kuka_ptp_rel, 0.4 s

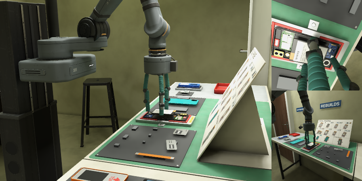R joints -35 48 34 129 -5 19 12, 477 26 41, 1 0 -100, -49 -87 0, 68. Torso joints 808. Base. Camera 781 -1026 358, -34 91 -22, 94 34 -3

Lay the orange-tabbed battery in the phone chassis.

PTP_REL {A1 -0.06, A2 0.09, A3 0.66, A4 -0.04, A5 0.09, A6 -0.70, A7 0.24}
GRIP(65.8)
